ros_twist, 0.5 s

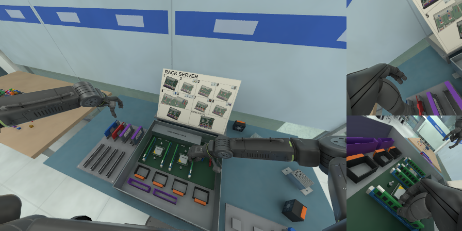R 391 -75 44, 1 1 -100, 25 97 1, 0, tips 12 32 104, 20 45 105, 4 45 105, -8 28 55, -17 33 46. L 545 331 216, 0 0 -100, -100 -1 0, 58, tips 13 -4 105, 20 -75 105, 6 -74 105, -8 -34 56, -18 -33 50. Base. Camera 134 7 636, 69 6 -72, 8 -100 0

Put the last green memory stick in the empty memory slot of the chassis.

right_twist: {linear: {x: -0.002, y: -0.004, z: 0.028}, angular: {x: 0.00, y: 0.00, z: 0.00}}
right_gripper: {position: 0.006}
right_thumb: {thumb_x: -0.004, thumb_y: -0.036, thumb_z: 0.011}
right_index: {index_x: 0.004, index_y: 0.020, index_z: 0.006}
right_middle: {middle_x: 0.000, middle_y: 0.022, middle_z: 0.007}
right_ring: {ring_x: 0.000, ring_y: 0.000, ring_z: 0.000}
right_little: {little_x: 0.000, little_y: 0.000, little_z: 0.000}
left_twist: {linear: {x: 0.000, y: 0.000, z: 0.000}, angular: {x: 0.00, y: 0.00, z: 0.00}}
left_gripper: {position: 0.058}
left_thumb: {thumb_x: 0.000, thumb_y: 0.000, thumb_z: 0.000}
left_index: {index_x: 0.000, index_y: 0.000, index_z: 0.000}
left_middle: {middle_x: 0.000, middle_y: 0.000, middle_z: 0.000}
left_ring: {ring_x: 0.000, ring_y: 0.000, ring_z: 0.000}
left_little: {little_x: 0.000, little_y: 0.000, little_z: 0.000}
cmd_vel: {linear: {x: 0.000, y: 0.000}, angular: {z: 0.000}}
